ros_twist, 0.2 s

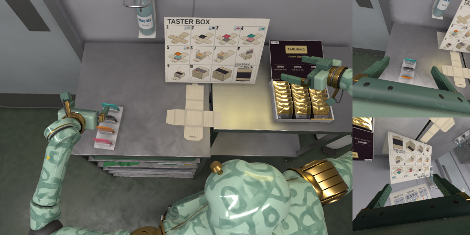R 412 -400 1175, 75 35 -56, -35 93 12, 110. L 552 300 1113, 64 -29 -71, -45 -89 -5, 110. Base. Camera 117 144 1934, 33 -13 -93, -35 -94 0

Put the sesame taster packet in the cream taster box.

right_twist: {linear: {x: 0.000, y: 0.000, z: 0.000}, angular: {x: 0.00, y: 0.00, z: 0.00}}
right_gripper: {position: 0.110}
left_twist: {linear: {x: -0.017, y: -0.012, z: -0.008}, angular: {x: 0.00, y: 0.21, z: -0.05}}
left_gripper: {position: 0.110}
cmd_vel: {linear: {x: 0.000, y: 0.000}, angular: {z: 0.00}}
